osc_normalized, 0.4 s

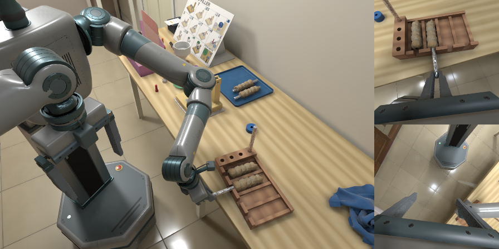R 496 -166 396, 0 0 -100, 0 100 0, 128. L 657 97 33, 26 36 -90, 82 -58 0, 13. Base. Camera 857 -304 872, -41 56 -72, 83 56 -3

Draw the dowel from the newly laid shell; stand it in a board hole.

[0.000, -0.002, 0.000, 0.000, 0.000, 0.000, -1.00, -0.192, -0.279, 0.002, 0.000, 0.000, 0.000, 0.85, 0.000, 0.000, 0.000]
